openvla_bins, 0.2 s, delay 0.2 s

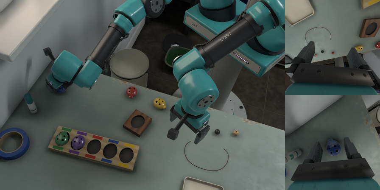R -330 -48 1167, -40 26 88, 65 -60 47, 64. L 139 99 932, -4 59 81, -66 -62 42, 94. Camera 963, 4 -59 -81

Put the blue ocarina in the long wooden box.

128 129 129 128 128 128 95 128 128 128 128 128 128 255
